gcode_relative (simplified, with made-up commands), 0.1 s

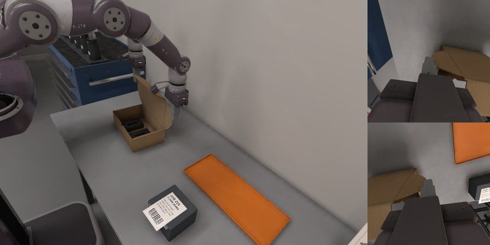R 589 -184 189, 0 0 -100, 1 -100 0, 0. L 584 184 190, 0 0 -100, 2 -100 0, 0. Base. Camera 190 -777 683, 49 64 -59, 83 -54 9

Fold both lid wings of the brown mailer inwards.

T1 G91 G1 X-9.0 Y0.6 Z-0.1
T2 G91 G1 X-7.6 Y0.3 Z-0.1
